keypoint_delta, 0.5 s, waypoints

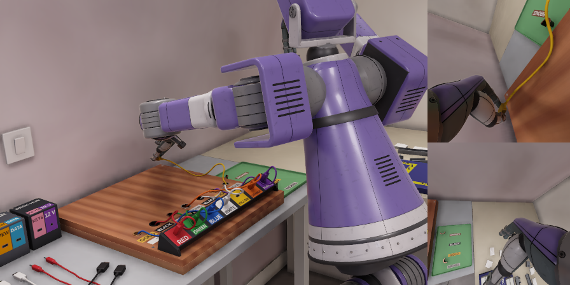R 257 208 1770, 9 88 -47, -21 47 85, 96, tips 15 -12 123, 21 106 124, 4 106 125, -13 107 122. L -216 544 1653, -57 78 25, -39 0 -92, 4, tips 15 -34 124, 17 -61 126, 7 -45 63, -10 -43 55. Base. Camera 645, -1 29 96, 100 5 0

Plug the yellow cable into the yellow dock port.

R500500500501498499502499498t500500500 L550412419561536487559536477t503475490i503524490m500500500r500501500 B500500500
